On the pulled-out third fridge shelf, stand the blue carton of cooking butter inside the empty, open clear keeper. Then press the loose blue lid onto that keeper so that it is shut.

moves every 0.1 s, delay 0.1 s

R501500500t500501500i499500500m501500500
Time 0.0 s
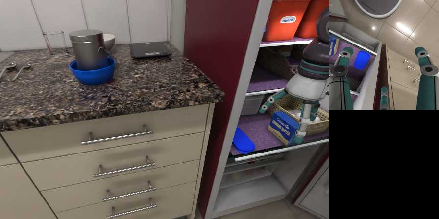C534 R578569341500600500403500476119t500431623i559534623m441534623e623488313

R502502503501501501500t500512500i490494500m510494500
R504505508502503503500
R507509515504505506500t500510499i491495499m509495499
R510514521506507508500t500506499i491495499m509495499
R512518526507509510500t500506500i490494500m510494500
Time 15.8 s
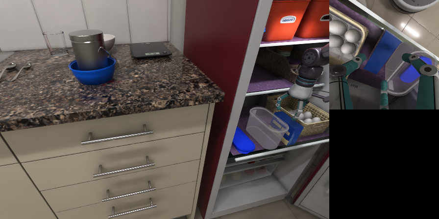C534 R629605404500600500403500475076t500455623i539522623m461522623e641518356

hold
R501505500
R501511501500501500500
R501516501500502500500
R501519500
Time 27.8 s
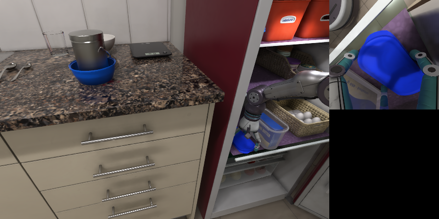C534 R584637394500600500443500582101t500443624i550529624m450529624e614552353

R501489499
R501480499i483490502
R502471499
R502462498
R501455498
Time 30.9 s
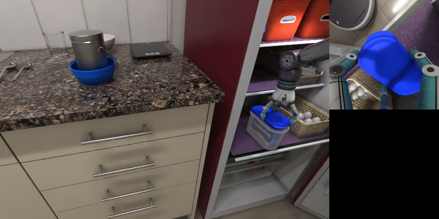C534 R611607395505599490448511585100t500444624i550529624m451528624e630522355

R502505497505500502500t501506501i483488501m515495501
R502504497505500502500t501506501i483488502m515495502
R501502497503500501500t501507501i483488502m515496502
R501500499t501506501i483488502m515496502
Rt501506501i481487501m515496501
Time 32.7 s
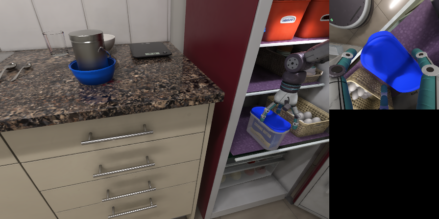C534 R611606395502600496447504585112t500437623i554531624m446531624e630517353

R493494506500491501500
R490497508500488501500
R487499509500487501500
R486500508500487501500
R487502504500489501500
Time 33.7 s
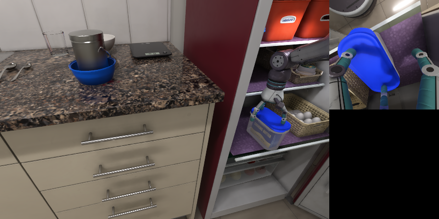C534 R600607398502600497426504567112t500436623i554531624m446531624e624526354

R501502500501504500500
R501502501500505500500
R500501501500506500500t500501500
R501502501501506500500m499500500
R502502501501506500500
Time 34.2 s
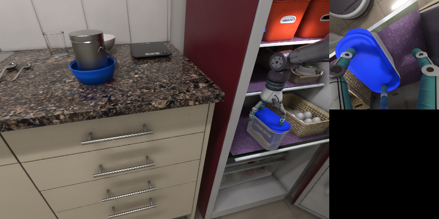C534 R599607399501600498432503573112t500436623i554531624m446531623e624527354

R502502501500506500500
R502502501501505500500
R502503500502503501500
R502505499
R502507499
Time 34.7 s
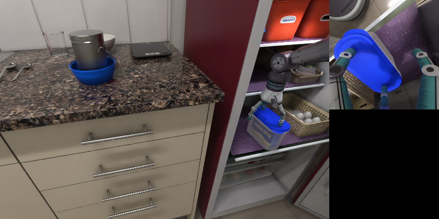C534 R600608399500600500436500577114t500436623i554531624m445532623e625525354

R502509500t500502501
R502510500500501500500
hold
hold
R501507500t500503501
R501503500
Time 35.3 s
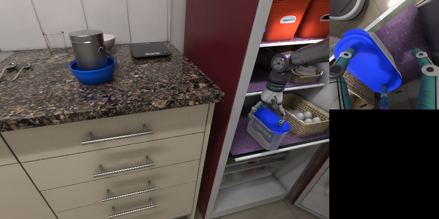C534 R600608399500600500436500577114t500436623i554531624m445532623e625526354

R502498500
R502494500m501499500
R501492500
R501494499t500499500
Ri501500499
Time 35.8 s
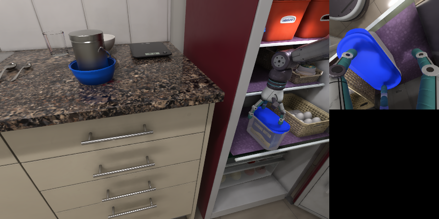C534 R600606399500600500437500578111t500438624i554531624m446531623e625524353

Rm499500500
hold
R503500499t500495499i504502500m496503500
R508500497500501500500
R514499494500503500500t500496500
R519499493500504500500
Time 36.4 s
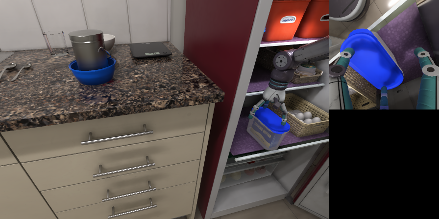C534 R603606398500600500439500579119t500432623i558534623m441534623e627521353

R520500492500503500500
R519501493500503500500
R515503494500503500500
R510508496
R505511498500501500500
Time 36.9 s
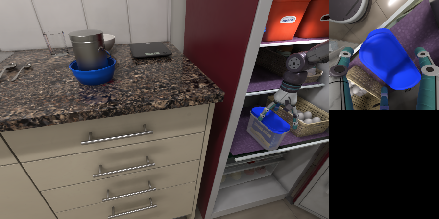C534 R611608395500600500443500582119t500432623i558534623m441534623e631517353

R502511499
R501507499
R501503500
hold
hold
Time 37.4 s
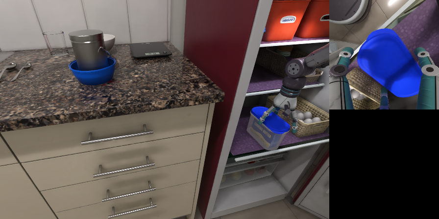C534 R612611395500600500443500582119t500432623i558534623m441534623e631519354

hold
Rt500511500i490494500m511494500
Rt500512500
Rt500510500i490495500m510494500
Ri499500500m501500500
Rt500501501i490494502m509495502
Rt500508502i481489502m518490502
Rt500515502i474485501m525486500
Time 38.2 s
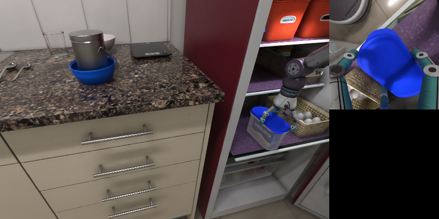C534 R612611395500600500443500582102t500443624i552530623m451528624e631519354

Rm523487500
Ri474485501
hold
R501499500500502500500m522488500
R500499500500506500500m522488500
R500499499501510500500
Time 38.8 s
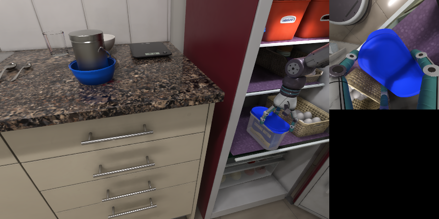C534 R611611395500600499447501585100t500444625i552530623m453527624e630519354

R500499499501515500500i475485501m521489500
R500499499501517500500t500512501m521489500
R500499500501517500500m521490500
R500499500500518500500i475485501m521490500
R500499500500518500500i475485501m521490500
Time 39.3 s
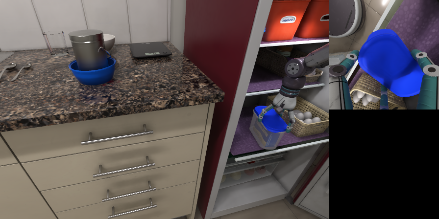C534 R611611395500600499475501597100t500444625i552530623m453527624e630519354

R500499499501517500500i475485501m521490500
R500499499501517501500t501512501i475484501m521491500
R500499500501518500500t501512501i475484501m521491500
R500499500501518500500t501512501i475484501m521491500
R500499500501518500500t501512501i475484501m521491500
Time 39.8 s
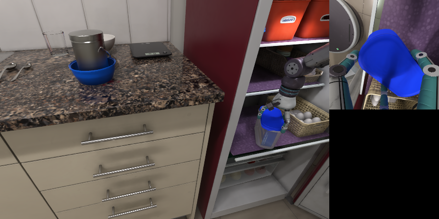C534 R611611395500600500508500600100t500444625i552530623m453527624e630519354

R500499500501517500500t501512501i475484501m521492500
R500499500501517500500t501512501i475484501m521492500
R500499500501518500500t501511501i475484501m522492500
R500499501501518500500t501511501i475484501m522492500
R500499501501517500500t501512501i475484501m522492500
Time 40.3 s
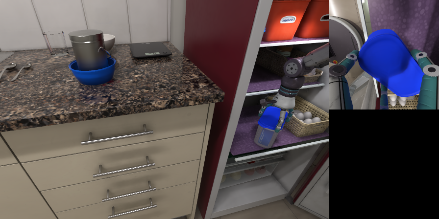C534 R610611396500600499540500592100t500444625i552530623m453527624e630520354

R500499502501517500500t501512501i475483501m522493500
R500499502501517500500t501512501i475483501m522493500
R501499503501518500500t501511501i475483501m522493500
R501499503501518500500t501511501i475483501m522493500
R501499503501517500500t501511501i475483501m522494500
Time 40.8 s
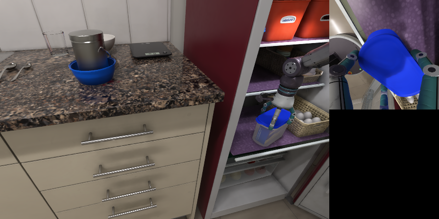C534 R610611397500600499568500574100t500444625i552530623m453527624e630521354

R501500503501517500500t501511501i475483501m521494500
R502500503501516500500t502511501i475483501m521494500
R502500503501512500500t502511501i475483501m521494500
R501500502501507500500t502511501i475483501m521494500
Rt502511501i475483501m521494500
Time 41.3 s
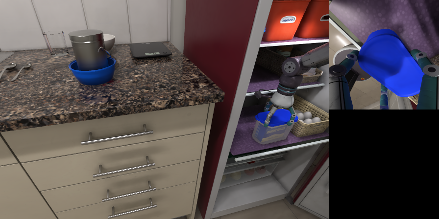C534 R610611399500600499584500555100t500444625i552530623m453527624e630522355

R501500500500501500500t502511501i474483501m521495500
Rt502511501i474483501m521495500
Rt502511501i474483501m521495500
Rt501506501i487491502m510497501
Rt500499500i500500501m500500501
Rt500498500i502501500m498501500
Rt500496500i503502500m497502500
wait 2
Rt500499500i498499500m498501500
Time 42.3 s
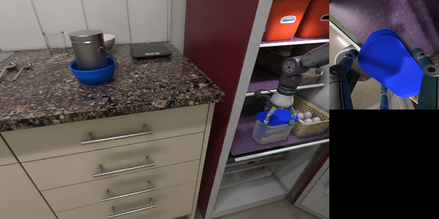C534 R610611399500600499584500554109t500439624i555532623m449530624e630522355

Rt500499499m498501499
R500498499m498501499
R500496499t500499499m498501499
R501492499
R501487499
R501487499
R501493500
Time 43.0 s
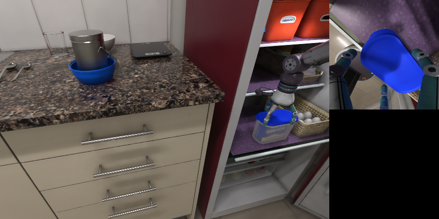C534 R610607398500600499584500554110t500438623i554531623m447531623e630519354

hold
hold
hold
R502495498501499501500t500512500i489494500m511494500
R502492497501497501500
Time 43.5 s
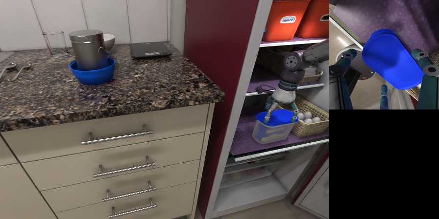C534 R610606398500600500584500555105t500441624i552530623m449529623e631519354

R504493495502493501500t500510500i490494500m510494500
R505497494502490501500t500505500i489494500m510494500
R507499492503486501500t500504500i489494500m511494500
R508501490504484501500t500504500i489494500m510494500
R509500489504483501500t500507500i490494500m510494500
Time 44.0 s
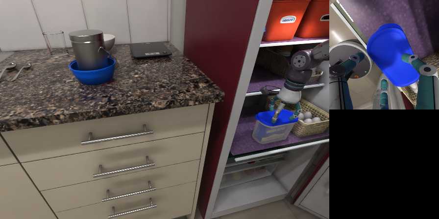C534 R613605395498600505570498571070t500453623i534520623m466520623e633512351

R509500489504483500500t500508500i496498500m504498500
R508500489504482500500t500509500i496498500m504497500
R508500489504482500500t500511500i496498500m503498500
R509500489504483500500t500502499i495497499m505497499
R509500489505483499500t500507498i487493497m512493497
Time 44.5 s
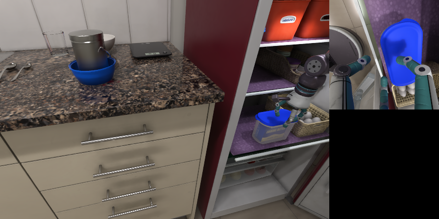C534 R617605390495599512543491590050t500466623i527516623m473515623e635506347

R509500489505483499500t500503499i497498499m503498499
R509501489505483499500t500510499i492496498m508496498
R509501490505483498500t500501501i505503502m495503502
R508501490505483498500
R507505491506483498500
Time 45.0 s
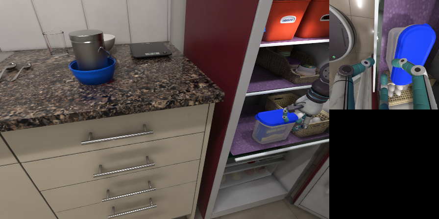C534 R621606385493598520512481597042t500471623i523513623m477513623e637502344

R507511492507484498500
R505520494509485499500
R503527496511487500500
R502529498512488500500
R501529501511490500500
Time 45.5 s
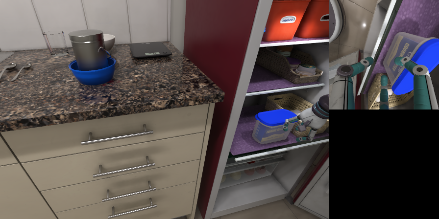C534 R623617382487593534485464592046t500470623i526515623m474515623e636508349

R499527507509492500500
R497523513507494500500
R497517518504497500500
R496511520502499500500
R495505521502500501500
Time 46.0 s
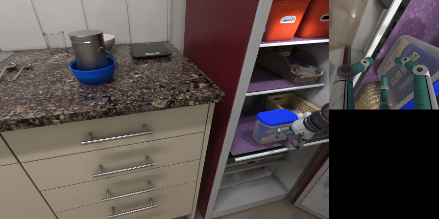C534 R621629390485589543477455586046t500470623i526515623m474515623e634521356

R495501523503500501500
R495500523503500501500i501501500
R495500523504500501500m499501500
R495500523504500501500
R495500523503500501500
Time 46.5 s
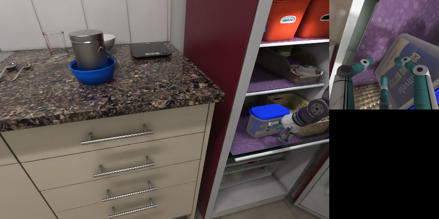C534 R617629402483586548478450583046t500470623i526515623m474515623e634525358

R494500523503500501500
R494500523503500501500i502501500
R495500523503500501500
R495500523504500501500m498501500
R495499523504500501500
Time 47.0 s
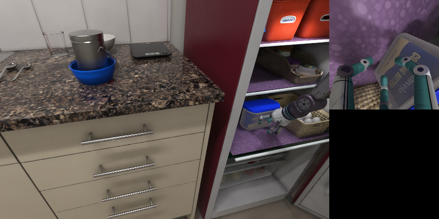C534 R614630415482583552478445580047t500470623i526515623m474515623e634531360

R495500523503500501500
R495500523503500501500
R495500523504500501500
R495500523504500501500
R495500522503500501500
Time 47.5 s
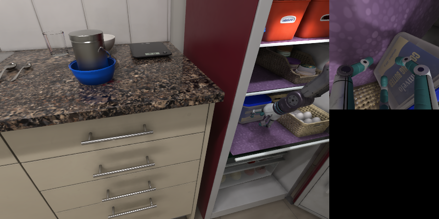C534 R610630428481580557479440577048t500470623i527515623m473515623e634539362

R495499519503500501500
R497499515
R499500509502500501500m500500499
Rm500500499
Ri500500499m501500500
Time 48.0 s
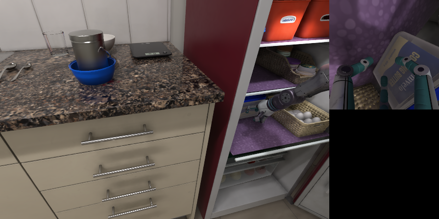C534 R608630434480578560480437575048t500470623i527515623m473515622e634544362

R501499499i500500499
R501498498t500493500i505503500m495503501
R503495491t500481500i516509501m484509501
R505492482t500471500i525514501m475515500
R507486471t500469500i527516500m472516500
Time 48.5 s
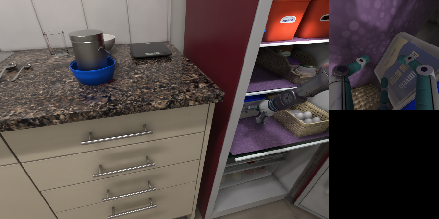C534 R609628431480577560480437575081t500451624i541523624m460523624e634540362

R509481463499499500500t500479499m481511499
R511478457499498499500
R511476455499497498500
R511475454498496497500
R510474454498495497500t500501500
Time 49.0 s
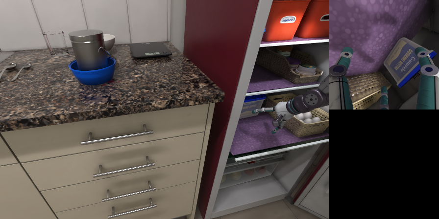C534 R615617408479579558475438575119t500431623i559534623m441534624e635518355

R510474454498495497500t500501500
R510475455498495497500
R510477459498496497500
R509479464498496497500
R506484473499497498500
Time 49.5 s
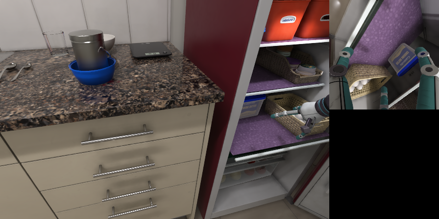C534 R620604386479581554466442574119t500432623i559534623m441534623e637501343

R504490482499498499500
R503495491
hold
hold
hold
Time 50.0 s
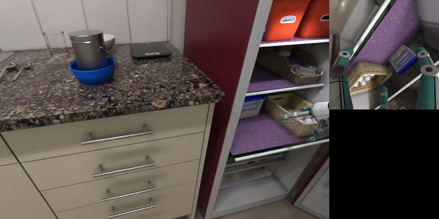C534 R621601381479582553464443574119t500432623i559534623m441534623e638498340

hold
hold
hold
hold
hold
